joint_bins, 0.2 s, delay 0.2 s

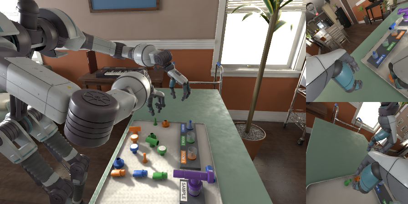R joints 92 21 -95 109 41 -59 50, 578 195 97, 0 0 -100, 65 76 0, 13, tips 21 35 153, 23 81 155, 9 55 93. L joints 67 62 -54 110 56 -58 24, 706 300 148, 0 1 -100, -94 35 0, 35, tips 22 -30 153, 30 -86 154, 6 -86 154. Torso joints 485. Base. Camera 702 -713 592, -14 89 -43, 99 14 -3

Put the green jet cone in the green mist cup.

125 127 127 127 124 128 129 27 128 128 128 128 128 128 128 128 128 128 128 128 128 128 128 128 75 128 128 128 128 128 128 128 128 128 128 128 128 128
